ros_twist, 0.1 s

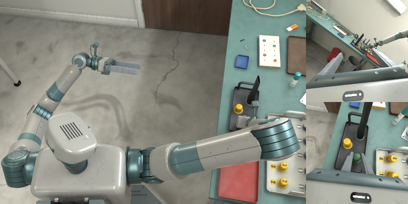R 362 -653 925, 56 -12 -82, -20 -98 0, 30. L 571 -151 1058, -13 -98 -14, -72 -1 70, 118. Camera -264 -326 2213, 49 7 -87, 0 -100 -8

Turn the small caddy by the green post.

right_twist: {linear: {x: 0.034, y: 0.011, z: -0.001}, angular: {x: 0.00, y: 0.02, z: 0.70}}
right_gripper: {position: 0.020}
left_twist: {linear: {x: -0.047, y: -0.140, z: -0.073}, angular: {x: -0.04, y: 0.42, z: 0.07}}
left_gripper: {position: 0.115}
